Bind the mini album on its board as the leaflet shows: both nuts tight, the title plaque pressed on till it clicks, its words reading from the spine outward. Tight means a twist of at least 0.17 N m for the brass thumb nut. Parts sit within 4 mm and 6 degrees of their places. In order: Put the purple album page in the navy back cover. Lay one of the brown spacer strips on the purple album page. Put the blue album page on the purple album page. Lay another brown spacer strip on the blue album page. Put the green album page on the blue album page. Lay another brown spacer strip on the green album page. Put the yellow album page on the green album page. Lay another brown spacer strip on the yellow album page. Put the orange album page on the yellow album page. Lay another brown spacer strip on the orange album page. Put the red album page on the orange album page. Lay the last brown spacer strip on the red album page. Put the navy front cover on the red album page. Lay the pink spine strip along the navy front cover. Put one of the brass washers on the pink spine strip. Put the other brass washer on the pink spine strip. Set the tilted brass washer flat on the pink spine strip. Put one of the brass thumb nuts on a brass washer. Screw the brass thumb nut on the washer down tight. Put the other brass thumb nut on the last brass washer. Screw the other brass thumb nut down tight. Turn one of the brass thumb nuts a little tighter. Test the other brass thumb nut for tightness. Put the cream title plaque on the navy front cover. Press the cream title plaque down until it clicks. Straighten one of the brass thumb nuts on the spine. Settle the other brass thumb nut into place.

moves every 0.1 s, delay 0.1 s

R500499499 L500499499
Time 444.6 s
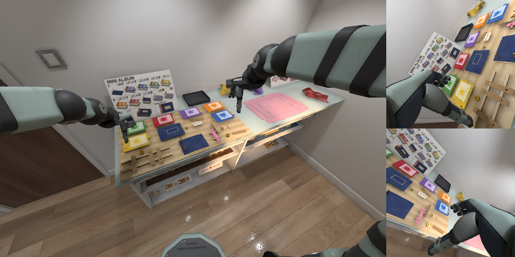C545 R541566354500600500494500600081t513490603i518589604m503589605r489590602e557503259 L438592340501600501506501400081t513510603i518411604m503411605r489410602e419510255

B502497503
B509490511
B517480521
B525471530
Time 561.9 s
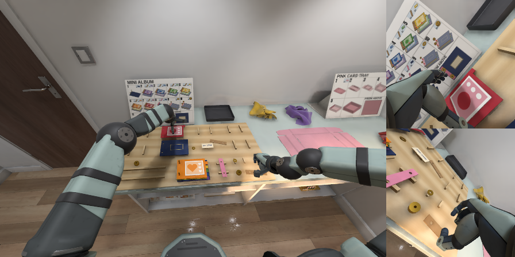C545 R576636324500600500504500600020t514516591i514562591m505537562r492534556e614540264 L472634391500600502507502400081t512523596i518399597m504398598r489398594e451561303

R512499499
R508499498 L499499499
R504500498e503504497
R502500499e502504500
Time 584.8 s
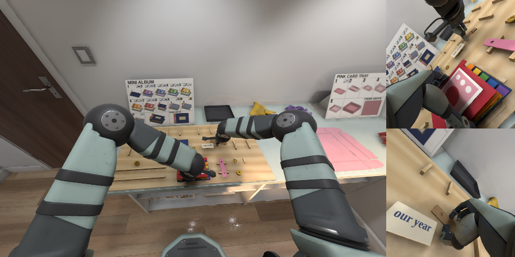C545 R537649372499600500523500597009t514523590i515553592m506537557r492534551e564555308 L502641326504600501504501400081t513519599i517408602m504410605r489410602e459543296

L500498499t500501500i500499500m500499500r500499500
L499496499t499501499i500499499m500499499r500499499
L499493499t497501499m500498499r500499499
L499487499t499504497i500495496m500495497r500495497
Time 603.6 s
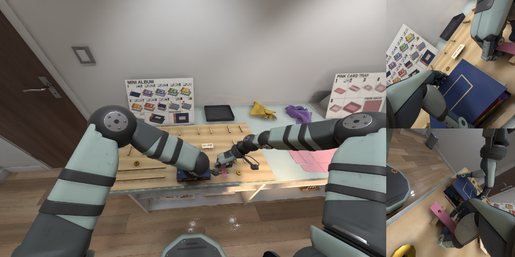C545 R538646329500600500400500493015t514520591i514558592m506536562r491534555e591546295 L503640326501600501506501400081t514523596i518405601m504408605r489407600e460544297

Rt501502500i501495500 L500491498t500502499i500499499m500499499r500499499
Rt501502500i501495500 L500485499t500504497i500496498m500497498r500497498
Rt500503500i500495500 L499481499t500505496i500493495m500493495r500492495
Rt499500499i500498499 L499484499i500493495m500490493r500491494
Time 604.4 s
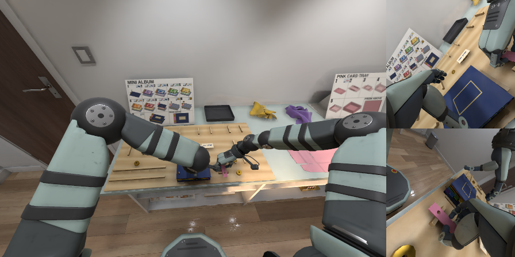C545 R538646329500600500400500493009t514523591i515553592m506536560r491534554e591546295 L503631326501600501506501400081t513528592i518397595m504396596r489396593e458538294

Rm500500497r500500498
Rr500500498 L498499499
R499495499m500500497r500500498 L494498499
R499489499 L487498499
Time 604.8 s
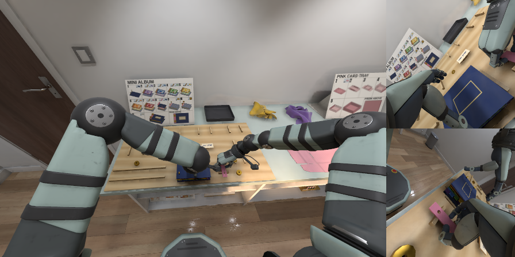C545 R538646329500600500400500493009t515523591i515553592m506536557r491534551e591546295 L503631326501600501506501400081t513526594i518396595m504395596r489395593e457538294

R499479499i501493497m500500497r500500498 L475496499
R496472499 L463494498
R482475497 L454493498
R468482497t499504498m500501499r500501498 L449494499499500500500e448497493
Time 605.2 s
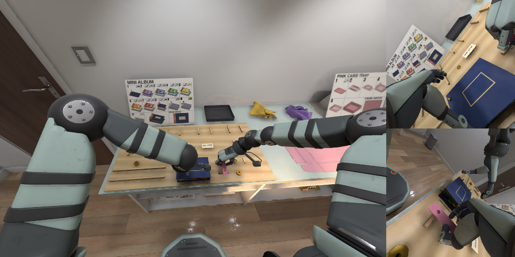C545 R538640329500600500400500494009t515523591i515553592m506536554r491534550e591541291 L495630326501600501506501400081t513526594i518396595m504395596r489395593e447536293

R456491497 L447493499e444499489
R448498496500499500500 L447493499e444499483
R446500495 L448493499e445502478
R447500494 L448493498499499501500e445507474
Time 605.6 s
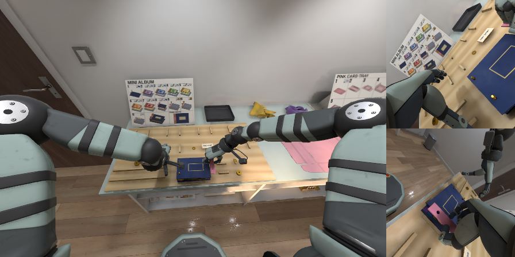C545 R520634328500600500400500493009t515523591i515553592m506537553r491535547e583539296 L471626326501600501506501400081t513525594i518396595m504395596r489395593e424534288

R448500494 L449493497
R450501495 L449493498
R459500496 L454493498
R470500497 L461494498
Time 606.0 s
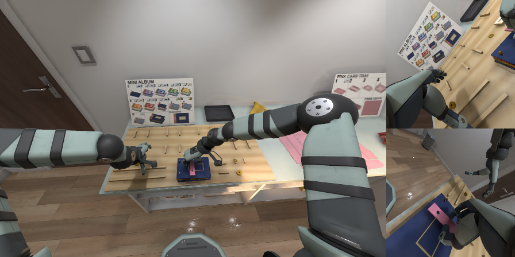C545 R497634326500600500400500493009t515523591i515553592m506537553r491535547e567540302 L448623326500600501507501400081t513525594i518396595m504395596r489395593e400538273

R481500498 L473496499
R488500498 L485497500
R493499499501500501500 L494498500499500500500
R496499499 L499499499
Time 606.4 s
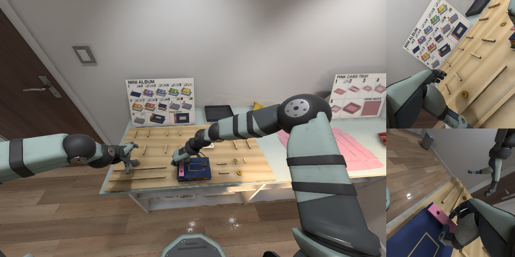C545 R487634325500600500400500493009t515523591i515553592m506537553r491535547e560541303 L435622326500600501507501400081t513525594i518396595m504395596r489395593e390542263

R498499499
R499499499
hold
R500500499
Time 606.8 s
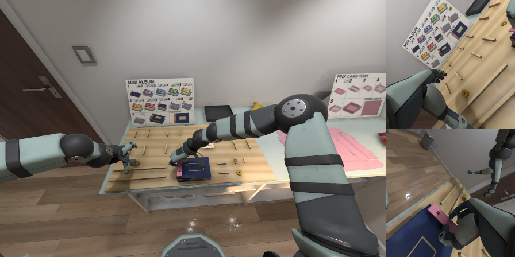C545 R485634325500600501400500493009t515523591i515553592m506537553r491535547e559542303 L434622326500600500507500400081t513525594i518396595m504395596r489395593e389543262

hold
hold
R501499499
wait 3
R502499499 L502499500
R503499499
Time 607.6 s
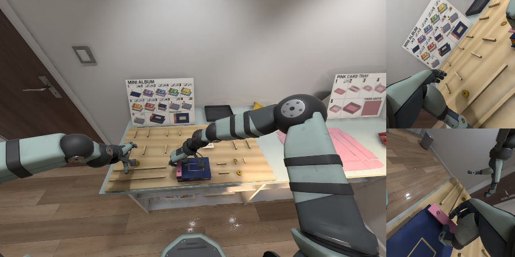C545 R485634325500600501400500493009t515523591i515553592m506537553r491535547e558542303 L434622326500600500507500400081t513525594i518396595m504395596r489395593e389543262

L502498499
hold
hold
hold
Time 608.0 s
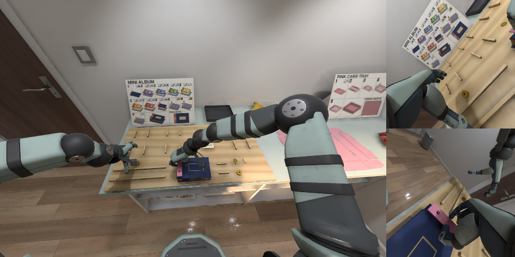C545 R485634325500600501400500493009t515523591i515553592m506537553r491535547e559541303 L435621326500600500507500400081t513525594i518396595m504395596r489395593e390542262

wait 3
R501500499499500500500
R501500500497500499500
R501500500495500498500
R500500499493500498500
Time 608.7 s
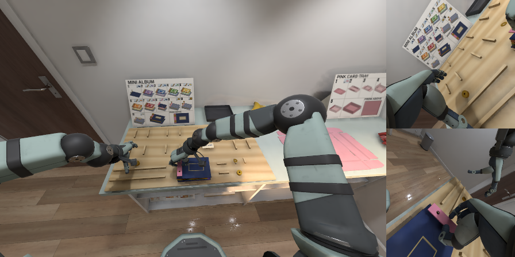C545 R485634325501600498400501493009t515523591i515553592m506537553r491535547e558542304 L435621326500600500507500400081t513525594i518396595m504395596r489395593e390542262

R500500499494499498500
R501500500496499499500
R501501500
R501502499
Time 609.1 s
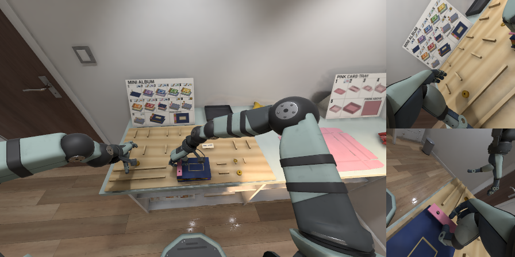C545 R485635325503599490400502492009t515523591i515553592m506537553r491535547e557544304 L435621326500600500507500400081t513525594i518396595m504395596r489395593e390542262

R501504499
R501506499e500507503
R501507499e500508503
R502506499e499505502
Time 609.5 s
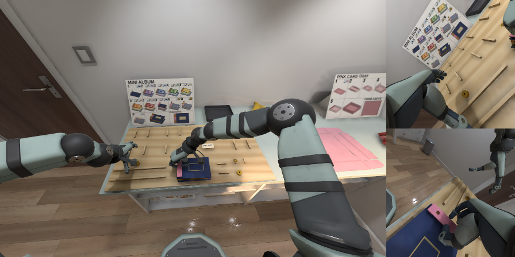C545 R485637325503599490400502492009t515523591i515553592m506537553r491535547e557545305 L435621326500600500507500400081t513525594i518396595m504395596r489395593e390542262

R501503499e499504502
R501501499e500503501
Re500503501
R501499499
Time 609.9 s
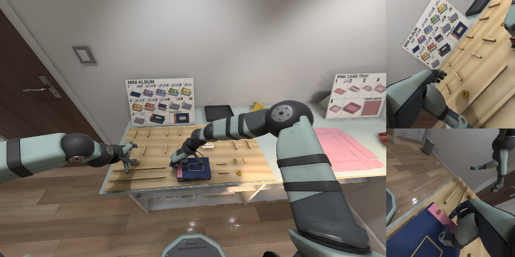C545 R485639325503599490400502492009t515523591i515553592m506537553r491535547e557547306 L435622326500600500507500400081t513525594i518396595m504395596r489395593e390542262

hold
Rt500503499i501495498r500501500
R501499499t500501499i500498499
R501498499t500499500i500501500r500499500
Rr500499500
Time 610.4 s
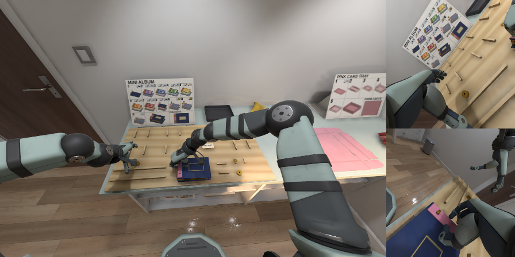C545 R485639325503599490400502492009t515523591i515553592m506537553r491536547e557547306 L435622326500600500507500400081t513525594i518396595m504395596r489395593e390542262

R501497499t500498500i500502500
R501494499t500497500i500505500m500499503r500500502
R503490499t499494500i499507500m500500505r500499505
R512489501i499506499m500499507
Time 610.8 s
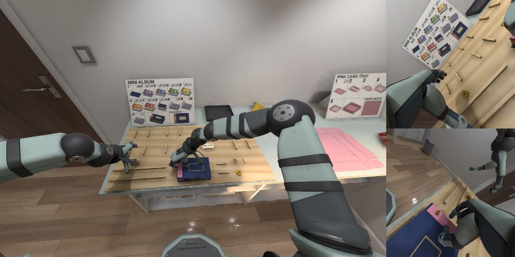C545 R485638325503599490400502492012t515522591i515554592m506537553r491535547e557546305 L435622326500600500507500400081t513525594i518396595m504395596r489395593e390542262

R523489504501500500500t499498499m500500505r500499505
R537494508502500500500m500500504r500500504
R546499510502500501500t500501500
R551501510502500501500m500500502
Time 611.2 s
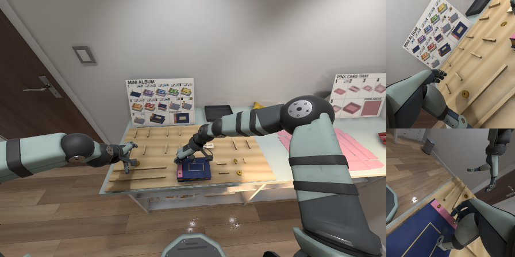C545 R495633327503600492400502492019t514517590i514561591m506536560r491534554e564542303 L435622326500600500507500400081t513525594i518396595m504395596r489395593e390542262

R552501510502500500500
R552500510502500500500
R551500510502500501500e530503490
R551501511502501501500e529504489
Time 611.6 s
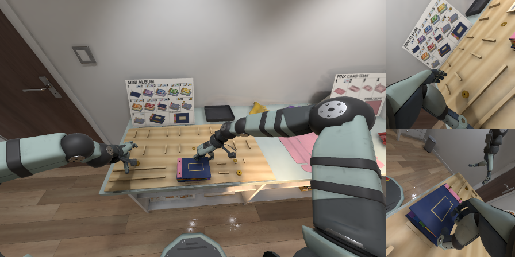C545 R514634332502600494400502492019t514517591i514561591m506536562r491534555e578541299 L435621326500600500507500400081t513525594i518396595m504395596r489395593e389542262

R552501511503501500500e524504490
R551501511503500500500
R548501510
R540500508501500500500
